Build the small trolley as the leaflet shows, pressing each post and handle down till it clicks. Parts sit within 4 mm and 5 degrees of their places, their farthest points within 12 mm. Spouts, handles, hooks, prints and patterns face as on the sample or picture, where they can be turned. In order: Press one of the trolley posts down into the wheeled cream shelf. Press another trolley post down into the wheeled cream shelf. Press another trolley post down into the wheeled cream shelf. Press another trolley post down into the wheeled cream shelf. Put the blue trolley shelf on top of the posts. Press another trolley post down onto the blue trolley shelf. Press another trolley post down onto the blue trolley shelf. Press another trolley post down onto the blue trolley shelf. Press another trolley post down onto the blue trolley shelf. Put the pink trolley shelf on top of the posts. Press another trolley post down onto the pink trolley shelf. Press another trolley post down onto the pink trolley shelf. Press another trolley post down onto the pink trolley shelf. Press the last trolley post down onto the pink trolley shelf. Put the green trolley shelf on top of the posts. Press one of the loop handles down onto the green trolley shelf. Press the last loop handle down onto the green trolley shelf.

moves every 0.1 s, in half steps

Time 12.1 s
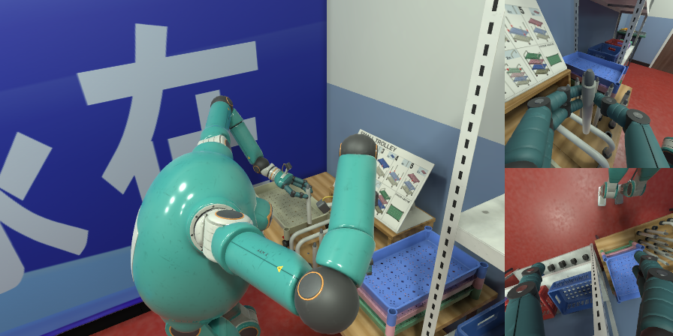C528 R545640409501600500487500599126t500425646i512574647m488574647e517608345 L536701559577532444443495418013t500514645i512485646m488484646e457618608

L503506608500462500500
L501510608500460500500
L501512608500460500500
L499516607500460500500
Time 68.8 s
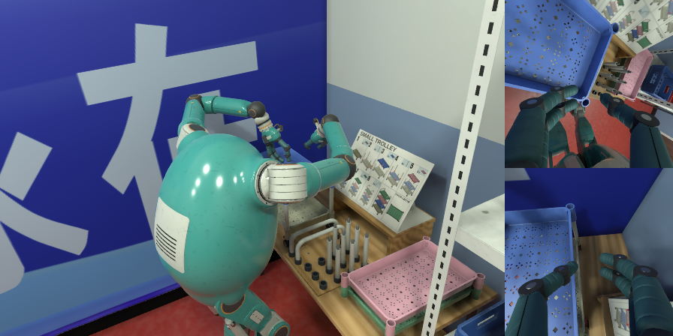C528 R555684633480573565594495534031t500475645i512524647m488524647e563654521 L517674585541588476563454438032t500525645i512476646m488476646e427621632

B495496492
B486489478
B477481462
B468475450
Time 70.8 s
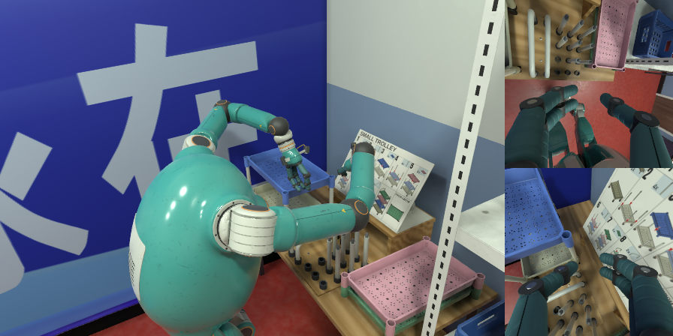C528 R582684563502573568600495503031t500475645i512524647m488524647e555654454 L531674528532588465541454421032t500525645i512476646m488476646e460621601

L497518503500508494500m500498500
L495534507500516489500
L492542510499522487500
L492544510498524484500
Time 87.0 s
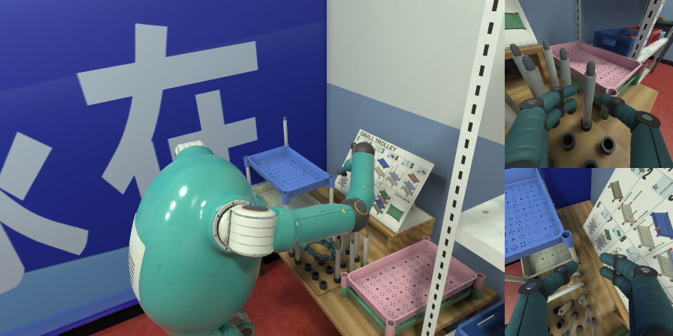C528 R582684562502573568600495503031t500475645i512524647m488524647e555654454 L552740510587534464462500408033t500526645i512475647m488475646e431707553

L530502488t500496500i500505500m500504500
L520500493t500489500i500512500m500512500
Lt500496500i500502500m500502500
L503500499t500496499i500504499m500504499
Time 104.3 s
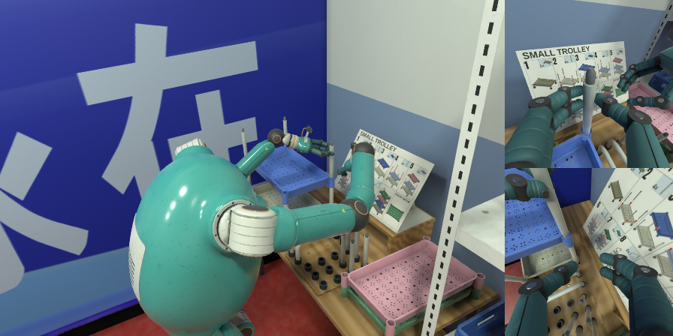C528 R582684562502573568600495503031t500475645i512524647m488524647e555654454 L565673590594535495495501400013t500516645i512486646m488486647e451692575

hold
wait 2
L500508500t500479490i500516493m500517493
L500518500499500502500t500467480i500526487m500527486e499508491
L502524501499500504500t500463474i500531483m500532482
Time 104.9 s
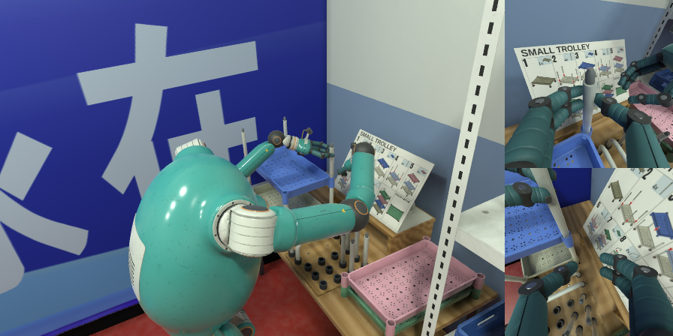C528 R582684562502573568600495503031t500475645i512524647m488524647e555654454 L565675590593535495495501400011t500514645i512486646m488486646e450693574

L502524501499500504500
L502534501498500506500t500464475
L501540503496500509500
L503540503
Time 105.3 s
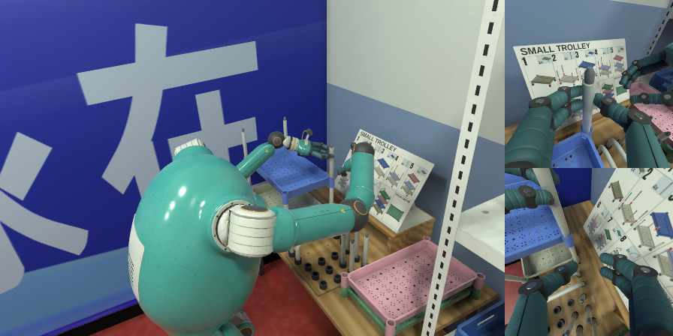C528 R582683562502573568600495503031t500475645i512524647m488524647e554654454 L565676590593535495495500400010t500513644i512486646m488486646e450693574

hold
hold
hold
L500520500499500504500t500471483i500524489m500525488
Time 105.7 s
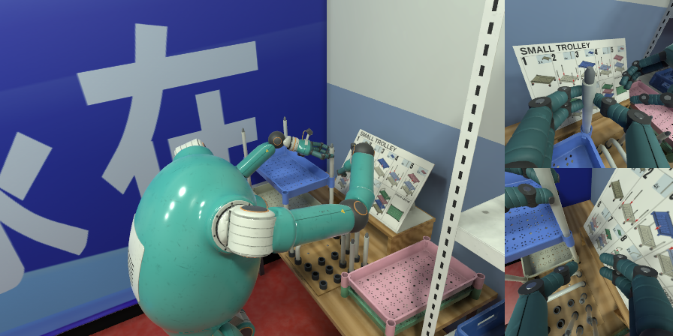C528 R582684562502573568600495503031t500475645i512524647m488524647e554654454 L565676590593536495495500400010t500513644i512486646m488486646e450693574

L498504499500500500500t500490496i500509497m500509497
L500502500t500501500i500499500m500499500
Lt500502500i500498500m500498500
L500502500500502500500t500502500i500497500m500497500
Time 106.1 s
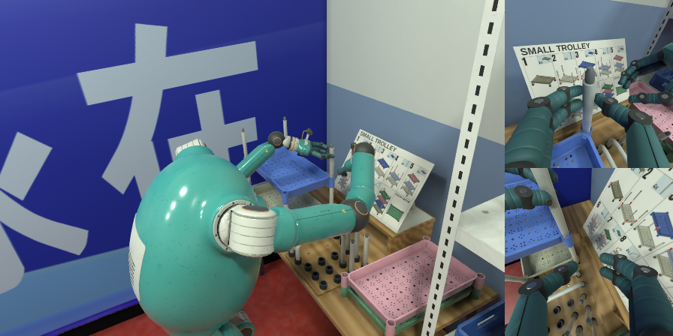C528 R582684562502573568600495503031t500475645i512524647m488524647e555654454 L565676589593535495495501400015t500516644i512484646m488484647e450693574

L496500500t500503500i500497500m500497500
L478494502t500509500i500492500m500491500
L458490498t500508501m500492500e467506496
L445500483t500506501e454516486
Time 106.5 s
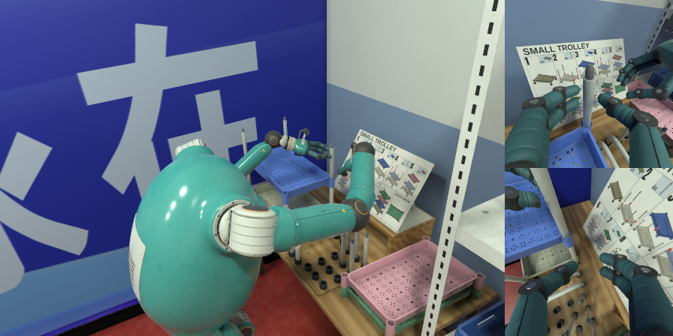C528 R582683562502573568600495503031t500475645i512524647m488524647e555654453 L561675590594535495494501400029t500523645i512477646m488477647e446694574

L446518462m500498500e447524475
L469544443498502499500e458532460
L494558429498504499500t500501500e474538445
L505566420
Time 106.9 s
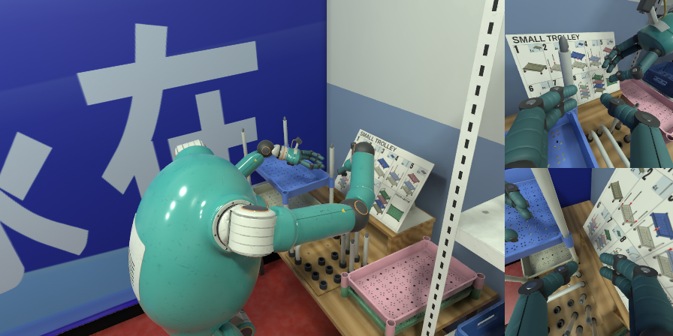C528 R582683562502573568600495503031t500475645i512524647m488524647e555654454 L553682578594535494493500400033t500526645i512475646m488475647e437700566

L507564417501504498500
L506560414
L505556412498502499500
L505554412496502499500e489528425
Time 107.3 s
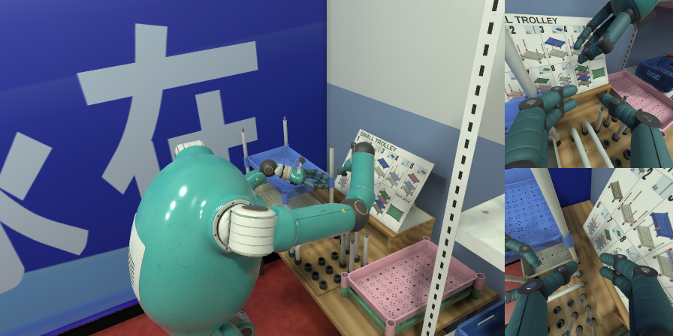C528 R582683562502573568600495503031t500475645i512524647m488524647e555654454 L555695560594534492491500400034t500526645i512475646m488475647e434707552

L504554413499504497500e486524426
L504562420499504497500
L501572427498504499500
L496582438500504500500
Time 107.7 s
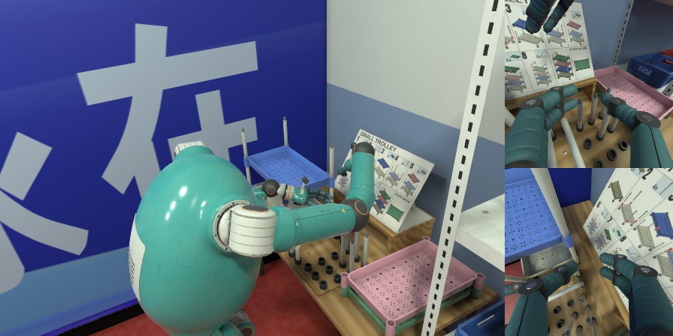C528 R582684562502573568600495503031t500475645i512524647m488524647e555654454 L555708542594532489489499401034t500526645i512475646m488475647e430711538

L493588448502506501500
L492594454501506503500
L493594463
L500586472499504502500
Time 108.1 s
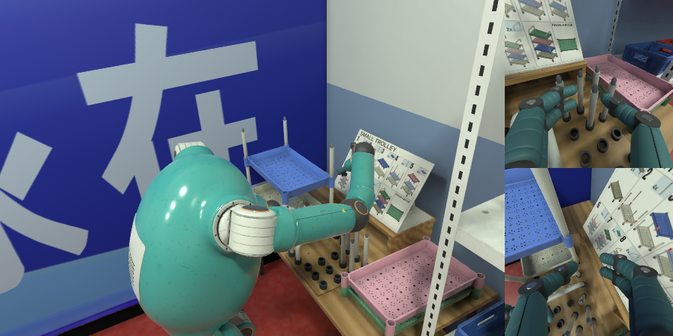C528 R582683562502573568600495503031t500475645i512524647m488524647e555654454 L554728532593533486486500401034t500526645i512475646m488475647e425711534

L510574480
L517554489
L516536493
L509516499
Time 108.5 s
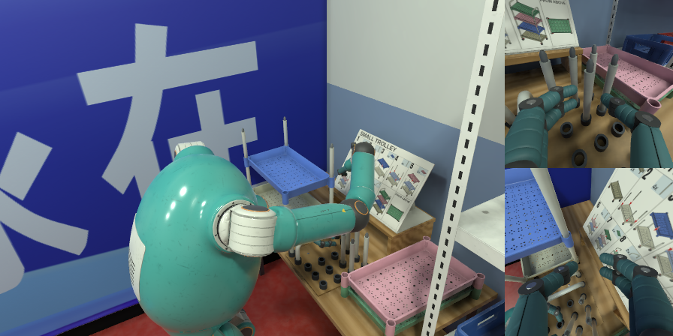C528 R582684562502573568600495503031t500475645i512524647m488524647e555654454 L556740529593534485484500401034t500526645i512475646m488475647e428711536

hold
L500500500
hold
hold
L518500498
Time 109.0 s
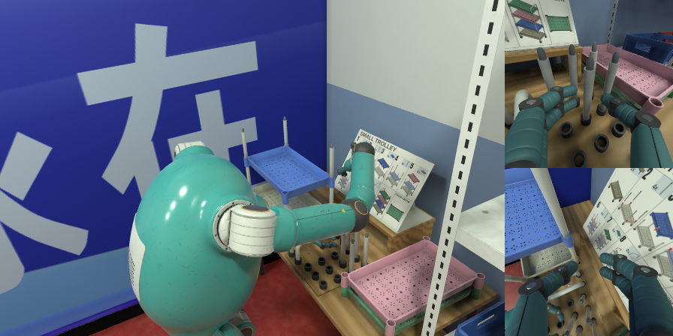C528 R582684562502573568600495503031t500475645i512524647m488524647e555654454 L557741529593534485484500401034t500526645i512475646m488475647e429711536

L534498496
L539498494501500503500
L535500494t500496500i500504500m500504500
L520502497t500489500i500512500m500512500
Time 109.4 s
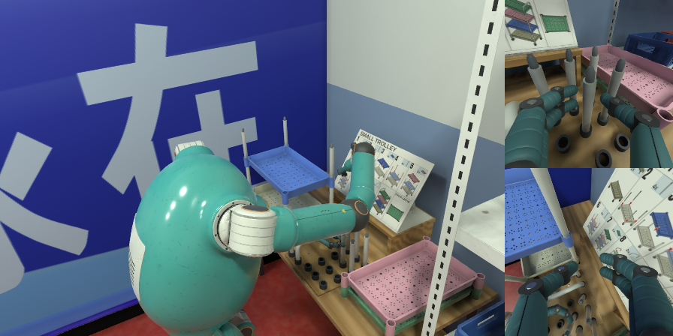C528 R582684562502573568600495503031t500475645i512524647m488524647e555654454 L564740528592535485484500401030t500524645i512477646m488477647e436712535

L509500499t500491500i500508500m500508500
Lt500496499i500503499m500503499
Lt500498500i500503500m500503500
Lt500497499m500503499
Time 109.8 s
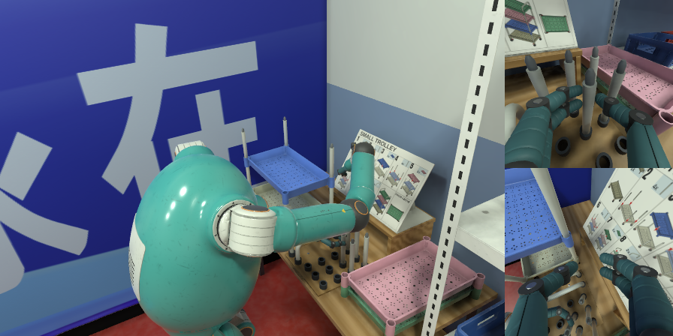C528 R582684562502573568600495503031t500475645i512524647m488524647e555654454 L565740528592535485484500401016t500517645i512484646m488484646e437712534

Lt500493498i500506499m500506499
Lt500489496i500508497m500508497
Lm500508497
Lt500489496i500508497m500509497
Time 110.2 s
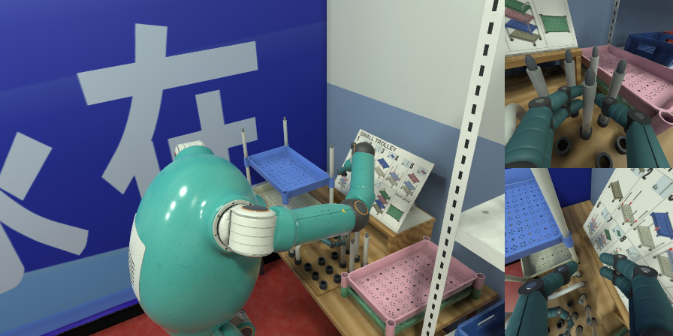C528 R582684562502573568600495503031t500475645i512524647m488524647e555654454 L565740528592535485484500401013t500515645i512486646m488485646e437712534

hold
L500498500
L500482500t500490496
L500462500
L497440501501502498500e496502483
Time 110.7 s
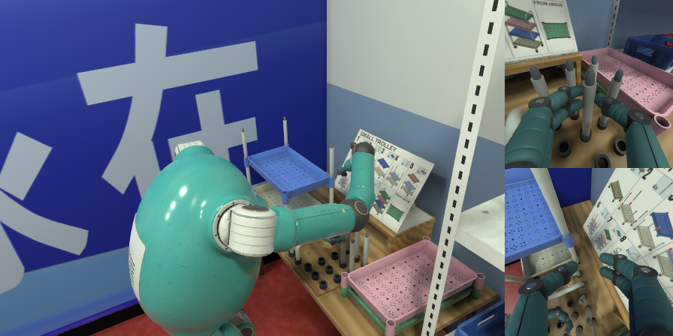C528 R582684562502573568600495503031t500475645i512524647m488524647e555654454 L565735528592535485484500401013t500515645i512486646m488485646e437712533

L490426503
L470420510499506497500
L450420519497512497500
L433426528498516495500
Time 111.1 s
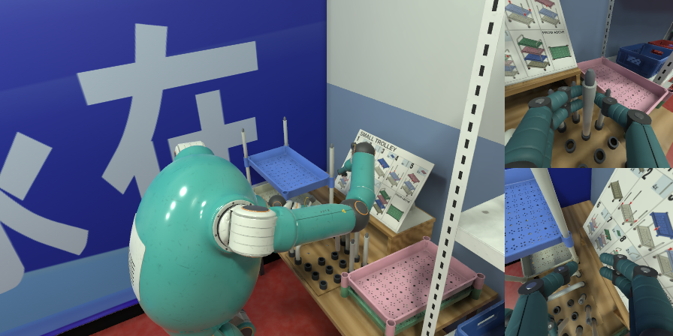C528 R582684562502573568600495503031t500475645i512524647m488524647e555654454 L557718531592533479478500402013t500515645i512486646m488485646e432712536

L426428531498516495500
L423428532500518496500
L426426531500518496500e436456580
L427426532498516495500e438450575
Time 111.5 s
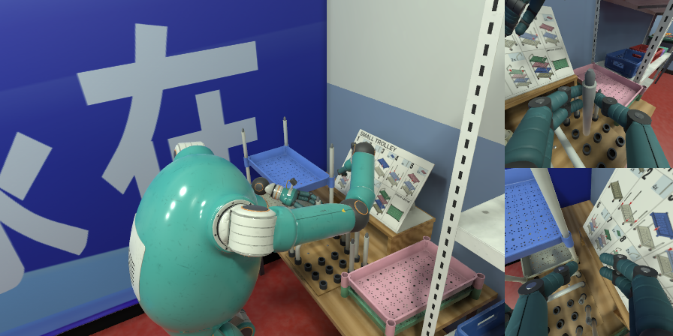C528 R582683562502573568600495503031t500475645i512524647m488524647e555654454 L541702538590530468467500406013t500515645i512486646m488485646e418704553

L429424534498516495500e439444573
L432424536501514498500e444438571
L438420538501512498500e449434564
L443418542502510501500e458434557
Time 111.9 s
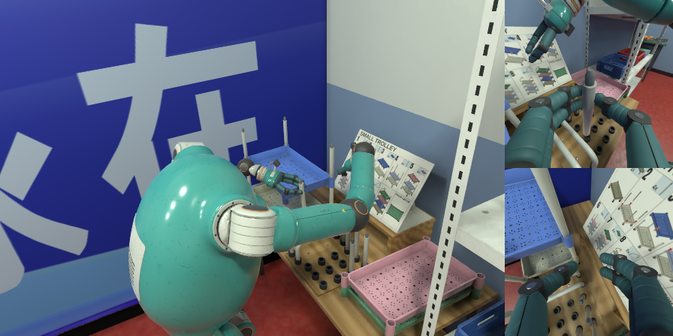C528 R582684562502573568600495503031t500475645i512524647m488524647e555654454 L527685546587528460458501409012t500515645i512486646m488485646e406691568

L449416547501508503500e468438550
L455414549502508505500e476440544
L458418552502506505500e481444538
L462426554500504504500
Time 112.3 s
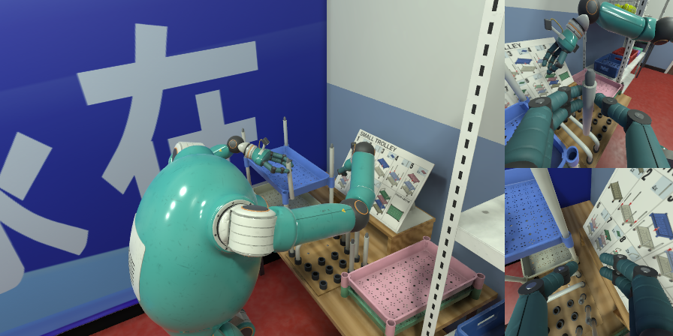C528 R582684562502573568600495503031t500475645i512524647m488524647e555654454 L517667557584532456453501411012t500515645i512486646m488485646e400678578

L466442549500502504500
L479476532501502503500
L490510515
L496516505
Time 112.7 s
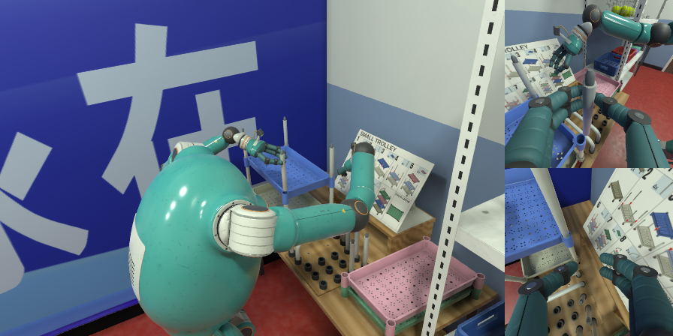C528 R582684562502573568600495503031t500475645i512524647m488524647e555654454 L513663563583534455452500412012t500515645i512486646m488485646e398674580

L499508502
hold
hold
L499504508501500503500
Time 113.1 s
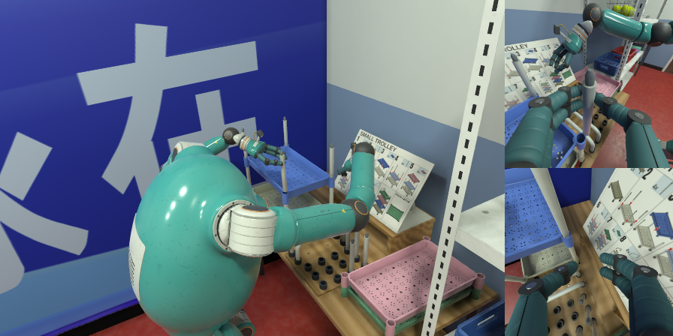C528 R582684562502573568600495503031t500475645i512524647m488524647e555654454 L513664563583534455452500412012t500515645i512486646m488485646e398675579

L500506515
L500506517502500501500
L500508515502500501500
L503514510
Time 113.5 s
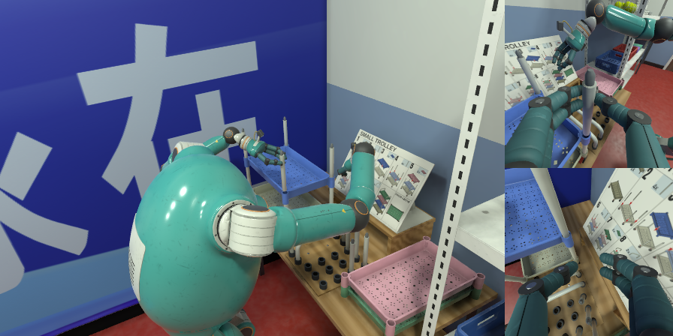C528 R582684562502573568600495503031t500475645i512524647m488524647e555654454 L513666566582536456452501412012t500515645i512486646m488485646e398674580

L504518501
L503522499
L503524499
L500524500
